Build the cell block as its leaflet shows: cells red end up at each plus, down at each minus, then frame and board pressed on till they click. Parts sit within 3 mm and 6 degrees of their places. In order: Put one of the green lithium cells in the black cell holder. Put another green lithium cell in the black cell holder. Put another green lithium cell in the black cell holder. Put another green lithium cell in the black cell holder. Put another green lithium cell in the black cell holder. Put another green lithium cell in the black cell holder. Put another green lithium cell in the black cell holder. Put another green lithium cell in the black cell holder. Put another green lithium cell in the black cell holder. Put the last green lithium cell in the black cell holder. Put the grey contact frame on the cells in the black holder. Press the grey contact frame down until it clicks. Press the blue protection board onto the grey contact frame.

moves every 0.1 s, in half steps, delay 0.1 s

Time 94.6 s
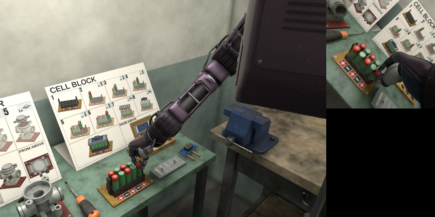C528 R483636413500600500419500559006t514525604i513552605m505537556r492535550l482534545e548554433

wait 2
Rt500505499i500496499
R501498498t500501500i500499500
R501496498t500498500i500501500
R498492499t500496500i500503500
R498476499t500494500i500508500m500500501r500500501l500500501
R502458505502502501500t500492500i500510500m500500502r500499502l500499502
R510452530502504501500t500495500i500507500m500501503r500499504
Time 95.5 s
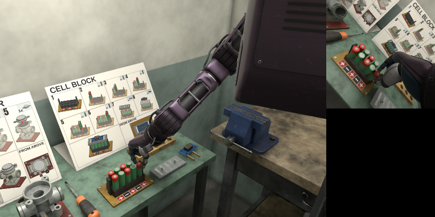C528 R483633414500600500419500559012t513521605i513555606m505537557r492535550l482534545e549553434

R520458559500504500500m500501503r500499504l501499502
R529476586500506500500t499500500i499500500m500500504r500499503l501499502
R532490601500506500500r500500502l500500501e537452534
R533498608500506500500l500500501e533454528
R534498611500506500500l500500501e530458524
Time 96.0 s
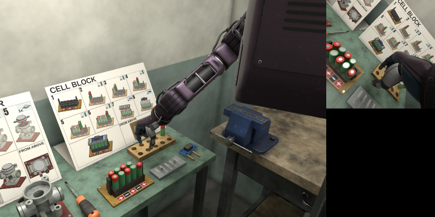C528 R488625430500600500422500563020t513517605i513562606m505537561r492534554l482532548e557544442

R535500609500508500500e529464519
R535500609500508500500l500500501e524468514
R535498609500506500500e517472511
R534500606500506500500l500501501e512478508
R531508594502506501500e503492504
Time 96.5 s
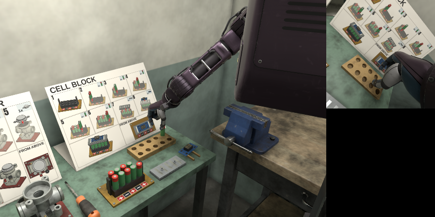C528 R497625459500600500426500567020t512517605i512562606m505537562r492534555l482532549e563534446

R523518574502506501500
R513528545
R504532518
R501522503
hold
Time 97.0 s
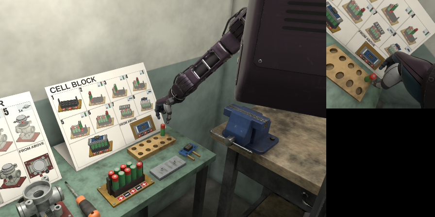C528 R502631475500600500428500570020t512517605i512562606m505537562r492534555l482533550e561536445

hold
R499500497
hold
R499502497t500506500i500493500
R499510497
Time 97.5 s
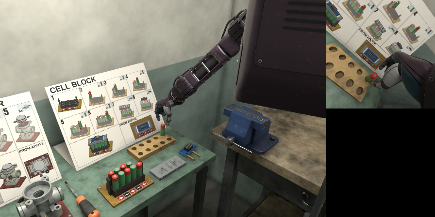C528 R502632476500600500428500570020t512517605i512562606m505537562r492534555l482533550e561538445

R499520497i500493500
R499522497t500505500i500492500
R501518498t500504500i501493500
R501510498t500504500i501492500
R501506498t500503499i501495498
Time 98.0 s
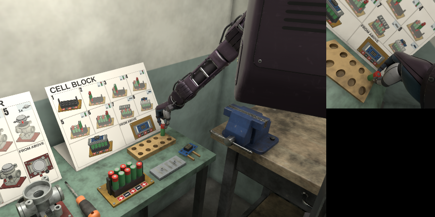C528 R502637475500600500428500570008t512524605i513552606m505537562r492534555l482533550e559541443

Rt501507498i501491497m500500498r500500499l500500498
Ri501492497m500500497r500500497
Ri501493498
Rm500500497l501500498
R499498497r500500498
R499484497
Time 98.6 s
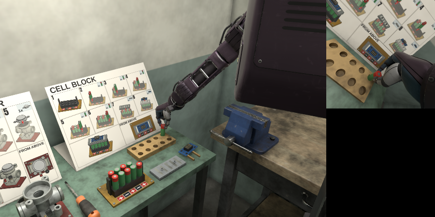C528 R502637476500600500428500570007t513524605i513551606m505537559r492534552l482533548e559542443

R499464497m500500498r500500498l500500498
R497442496500496500500
R495430488500488500500
R483436462500478500500
R472450435498472499500m500500499r499501499l500501500
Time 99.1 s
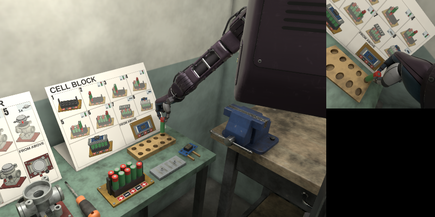C528 R501627475500600500426499567007t513524605i513551606m505537557r492534550l482533545e563534447

R462474414498470499500
R457492407500468500500e486498502
R454502403500468500500
R456504404500468500500
R456504404498468499500
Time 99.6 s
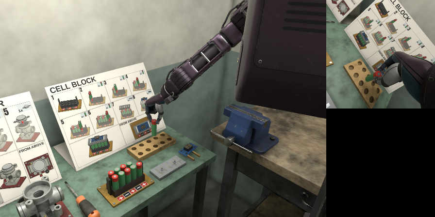C528 R492621454500600500411500545007t513524605i513551606m505537556r491535549l482534545e562530448

R456504404500468500500
R456504404500468500500
R457504407500470500500
R462506419498476499500
R470512434500484500500e464518487
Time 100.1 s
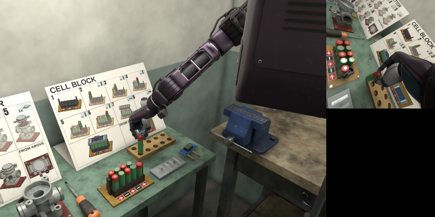C528 R481622430500600500402500519007t513524605i513551606m505537556r491535549l482534545e553536446

R480520454500492500500
R488522474
R497516487
hold
hold
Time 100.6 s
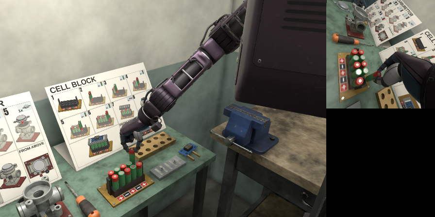C528 R477627420500600500401500511007t513524605i513551606m505537556r491535549l482534545e547541442

hold
R502500496
R503504495
R504504493
R504504491
R507504490
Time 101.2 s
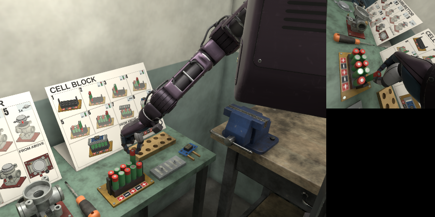C528 R477627419500600500401500511007t513524605i513551606m505537556r491535549l482534545e547542442

R507506490
R506508492
R503508495
R502508496
R502510496
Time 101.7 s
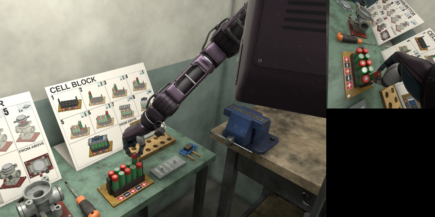C528 R479629418500600500401500512007t513524605i513551606m505537556r491535549l482534545e548543441

R502512496
R501498498
hold
hold
R499500497
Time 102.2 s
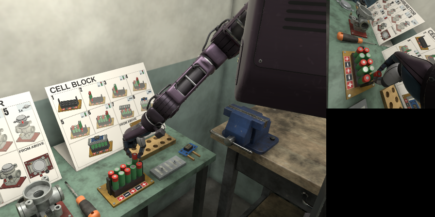C528 R479630418500600500401500512007t513524605i513550606m505537556r491535549l482534545e548544441

hold
hold
hold
R501494498
R501490498
R500492496
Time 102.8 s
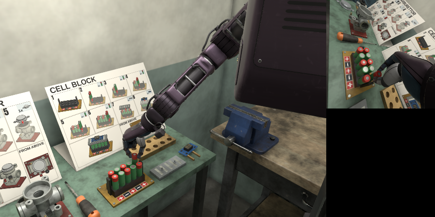C528 R479630418500600500401500512007t513524605i513550606m505537556r491535549l482534545e548544441

R501498494
R501504494
R500508496
R499510497
R498510499
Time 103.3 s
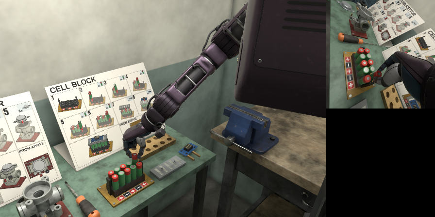C528 R479630417500600500401500511007t513524605i513550606m505537556r491535549l482534545e548544440

R499510497
R501510498
R501510498
R500510500
R500510500
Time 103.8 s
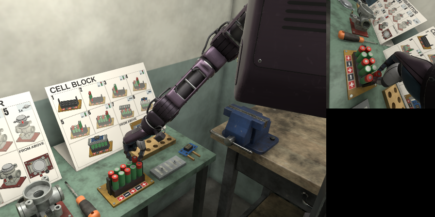C528 R479633417500600500401500511007t513524605i513550606m505537556r491535549l482534545e548546439

R501510498
R499498497
hold
R498500499
hold
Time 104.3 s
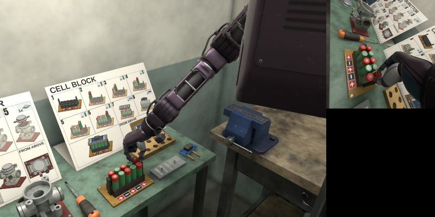C528 R479634417500600500401500512007t513524605i513551606m505537556r491535549l482534545e548546439

hold
hold
Ri501494498
R499498497t500503499i500497499
Rt500499500i500501500
R501496498t500497500i500502500
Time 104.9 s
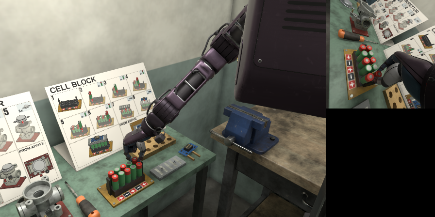C528 R479634417500600500401500512007t513524605i513551606m505537556r491535549l482534545e548547439

R501492498t500496500i499504500
R503476499t500489500i499514499m500500502r500500502l500500501
R508460502500504500500t501479500i500523499m500499503r500498503l500500502
R530456513500516500500t500479500i500524499m500499503l500500502
R554466522500530500500t500486500m500500504r500499503
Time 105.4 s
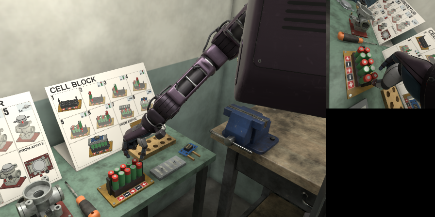C528 R480629417500600500401500512025t512513605i512564606m505537557r491534551l482534546e549544441

R571482529500538500500m500500504l500500501
R579494530500540500500i500501500l500500501
R579500530500540500500r500500502l500500501
R576506531500540500500
R563526527500540500500e530502495
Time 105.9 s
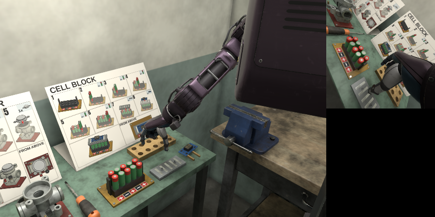C528 R497625425500600500409500542047t513499605i512579605m505536562r491533554l481534548e565540443

R547550519500538500500r500501501l501500501e510522485
R525568508500538500500
R510572503501534498500
R501562498503526499500l500499501
R499546497503514499500
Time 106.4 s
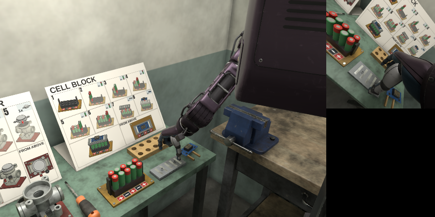C528 R507637430500600499429500570046t513499605i512579605m505536562r491534556l482534549e567547438

R499524497500506500500
R498506499500502500500
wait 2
R499500497
hold
R499508497t500503499i500494500
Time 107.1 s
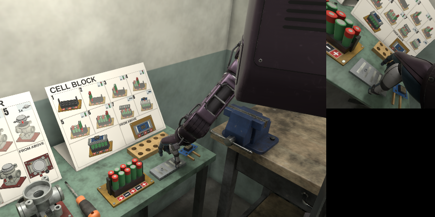C528 R507643430500600500434500575046t513499605i512579605m505536562r491534556l482533550e565552435

R498524499
R498532499t500504500i500494500
R500530500t500505500i500494500
R500522500t500506500i500494500
R498514499i500494500
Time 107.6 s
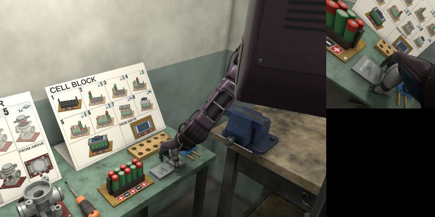C528 R507649430500600500434500575038t513503604i512572605m505536562r491534556l482533550e564555432

R499506497t500504500i500501500
Rt501505500i501494500r500500499
Rt501512500i501487499m500500498r500500497l501500498
Rt501518499i502480497m500500497
hold
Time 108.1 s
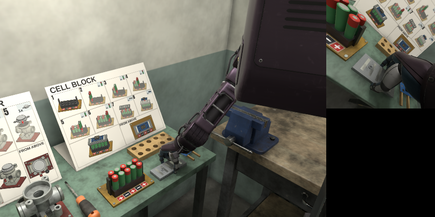C528 R507651430500600500434500575033t513507604i513568605m505536562r491534555l482533550e564556431

Rt501520498i502480497m500500497r500500498l501500498
Rm500500497r500500498
R498488499r500500498l500500498
R499468497m500500497r500500498l500500498e505478521
R498442499e511464532
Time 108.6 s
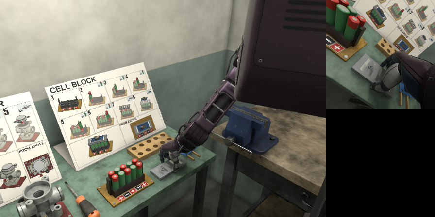C528 R507649430500600500434500575032t513507605i513567605m505536557r492534551l482533546e564556431

R498420499m500500498r500500498l500500498e519452538
R490410493m500500498r500500498e515452537
R471410481
R446432464
R420464449m500501499r500501499l500501499
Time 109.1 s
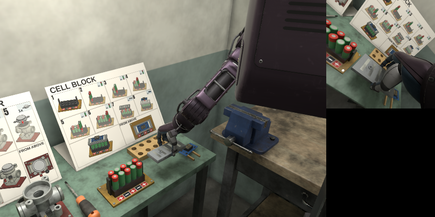C528 R504629428500600500434500575032t513507605i513567605m505536554r492534549l482533544e566546439

R404490441
R400498437e419544462
R407500440e421536461
R419502448r500501499l500501499e429530462
R439508461
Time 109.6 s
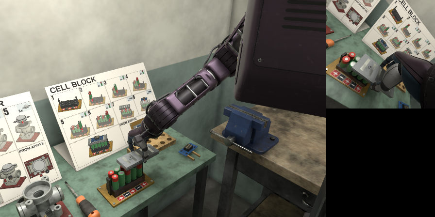C528 R480627413500600500434500575033t513507605i513567605m505537553r492534548l482534543e549555432

R460516473
R477516484
hold
hold
hold
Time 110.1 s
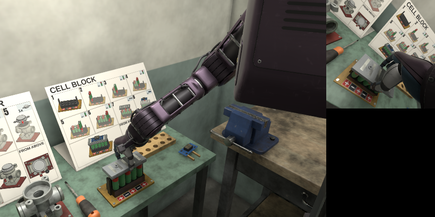C528 R473630408500600500434500575033t513507605i513567605m505537553r492535547l482535542e541559426

hold
R501500498
R501502498
R501506498
R501508498
R499510497
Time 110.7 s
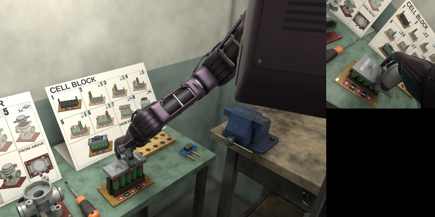C528 R473630408500600500434500575033t513507605i513567605m505537553r492535547l482535542e541559426

R499510497
R499510497
R501510498
R501510498
hold
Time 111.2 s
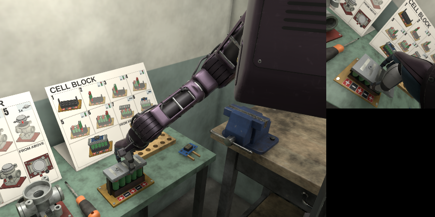C528 R473633408500600500434500575032t513507605i513567605m505537553r492535547l482535542e541560424

R501498498
hold
hold
hold
hold
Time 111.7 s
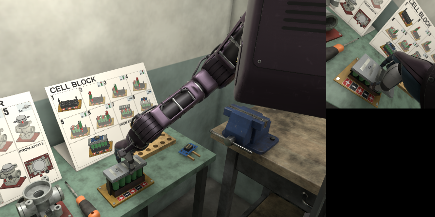C528 R473633408500600500434500575032t513507605i513567605m505537553r492535547l482535542e541560424

hold
Rt501517498i501483497r500501500
Rt500507500i500493500
R501496498t500499500i500501500r500499500
R500492500t500497500i501503500r500499500
R497480501t500495500i501504500
R494468504t499492500i500509500m500499503r500500503l501498502
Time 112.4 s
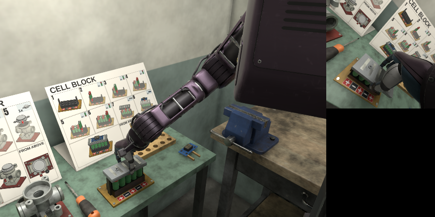C528 R473633408500600500434500575035t513506605i513570606m505537553r492535547l482535542e541560424

R484470514t500495500m500500505r500499503l500498504
R476486526t500499500i500505500m500500505r500499506l500499503
R475502528m500500505l500500505
R479510521m500500504
R487508512m500500504r500500502
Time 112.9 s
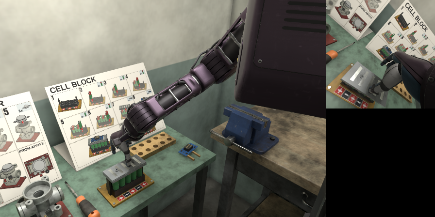C528 R469628413500600500434500575045t513500605i513578606m505537558r492534553l482533546e539558427

Rr500500502
Rl500500501
R499500497
hold
hold
hold
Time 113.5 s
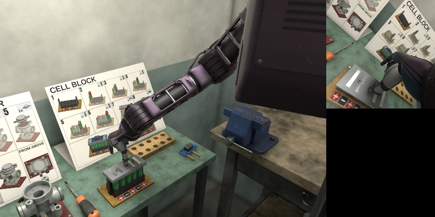C528 R467629415500600500434500575044t513501605i513578606m505537562r492534555l482533550e538558426

R501504498
R501508498
R501510498
R499510497
R501512498
R501516498
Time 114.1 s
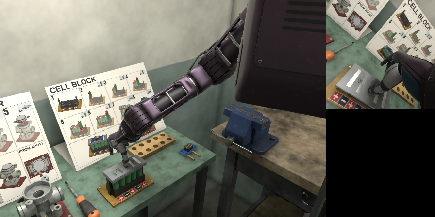C528 R467631415500600500434500575045t513500605i513578606m505537562r492534555l482533550e538558426

R502522496
R502526496
R504528497
R498500499500500500500t503504500
hold
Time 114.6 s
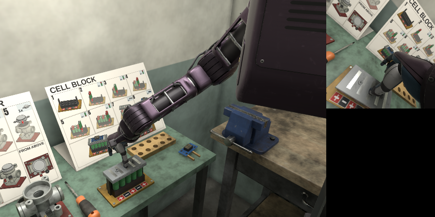C528 R466631415500600498434502575047t511498604i513578606m505537562r492534555l482533550e537558425

Rt502503500
Rt500499500
hold
hold
R501480498t500509500i500493499
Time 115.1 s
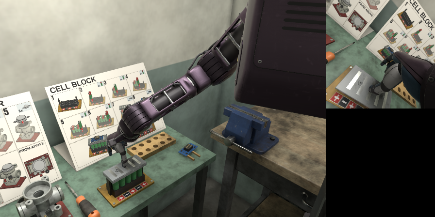C528 R466631415500600498433502575043t513502604i513578606m505537562r492534555l482533550e538559425

R505458503t500512500i500490499
R525446517500498500500t500512500i500490500
R551454532499496497500t500502500i500497500
R574472548497496496500t500506500i500492500m500500499r500500499l501500499e565456553
R588490557497496496500t500501500i500496500m500499500r499500500l501500500e575450551
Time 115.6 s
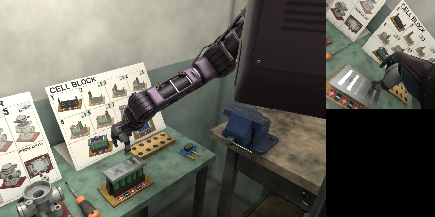C528 R471622418501600498433502574027t513513604i513568605m505537562r492534555l482533550e544554432

R597498562497494496500t500501500
R598500563496494496500t500508499i500491499m500500499r500500499l500500499
R594500563496494496500t499500500i499500500m500501500r500500501l500500501
R594500563497496496500t500499500i500502500
R594500563497496496500m500500501r500500501
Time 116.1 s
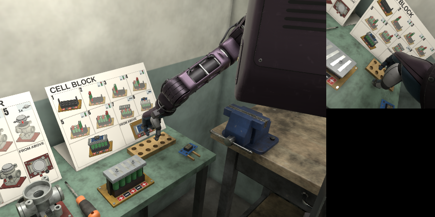C528 R495621434504600495429506570017t513518604i513559605m505537561r492534555l482533549e563541443

R595500561497494496500
R596500563496494496500
R593506560496496496500
R574534548497496496500
R551566532497496496500
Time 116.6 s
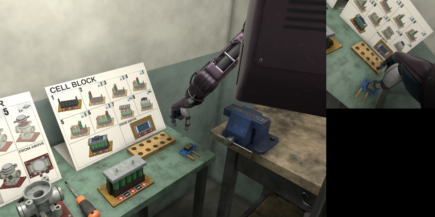C528 R520622451508599492426511567023t513515604i513564605m505537562r492534556l482533550e578525447

R525582517497496496500
R507580504497496496500e475558483
R499564497e474550485
R496546498
R499526497
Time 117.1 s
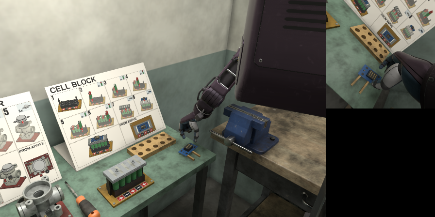C528 R527640455510599490424514564023t513515604i513564605m505537562r492534556l482533550e575536443

hold
hold
hold
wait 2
R497510501500498500500t500505500i500495500
R497522501
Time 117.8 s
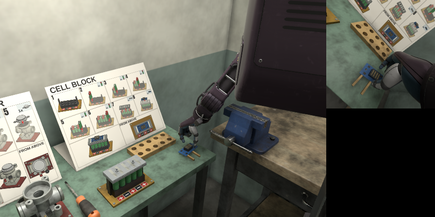C528 R527643455510599490424514564023t513515604i513564605m505537562r492534556l482533550e574539442

R498524499t500505500i500495500
R500518500t500504500i500495500
R498512499t500504500i500495500
R498508499i500495500
Rt500504500i500495500
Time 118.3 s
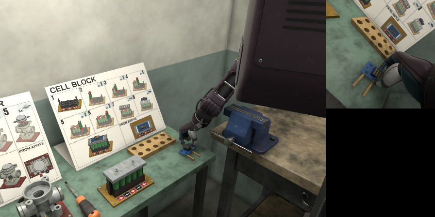C528 R526648456510599490424514563012t513522604i513556605m505537562r492534556l482533550e573543440

Rt500504500i499500500
Rt500504499i500496499r500500499l500500499
Rt500507498i501492498m500500498r500500498l500500498
Rm500500497r500500497
Rt501509498i502490497l500500498
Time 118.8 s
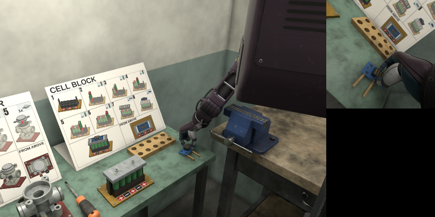C528 R526648456510599490424514563010t513523604i513555605m505537561r492534555l482533549e572544440

R501498498t501509498i502490497m500500497r500500498l500500498
R501480498t501511497i502489497r500500498
R499456497t501512497i501488497m500500497r500500498l501501498
R499430497502502501500t501513496i501487496r500500498
R497414496504504502500
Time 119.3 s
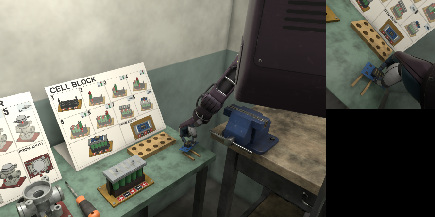C528 R526643456510599490424514563009t513524604i513553605m505537557r492534551l482534546e574540441

R489406490504504502500t501514496i502487496m500500498r500500498l500500498
R474410476503504504500
R450438453503506504500
R429472436503506504500t501513496m500500498r500501498l500501498
R416494427503506504500e459548493
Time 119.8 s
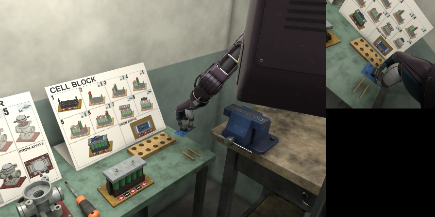C528 R520623449507600493427510567009t513524604i513553605m505537555r492534549l482534544e578526447

R413498423504504504500
R413500423504504504500
R415500424503506504500m500501499r500501499
R418500423504506502500
R416498422504506504500e432558466
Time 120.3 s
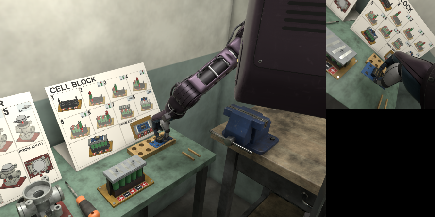C528 R498623430504600496430506571009t513524604i513553605m506537553r492535547l482535543e566541442

R417500425504504504500
R418500428504504504500
R428502433504504502500
R441504444504504502500
R457512461
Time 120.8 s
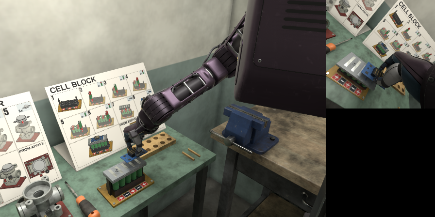C528 R478623412501600499433501574009t513524604i513553605m506538553r492535547l482535543e549555432

R472516475501502503500
R488512487
hold
hold
hold
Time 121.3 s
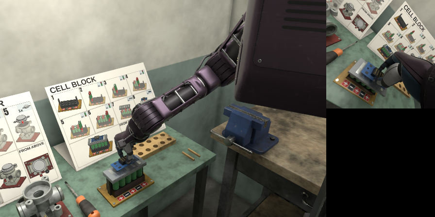C528 R473626408500600500434500575009t513524604i513553605m506538553r492535547l482535543e543560426

R499502497502500501500
R500504496504500504500
R501506494506500505500
R502508496
R501510498
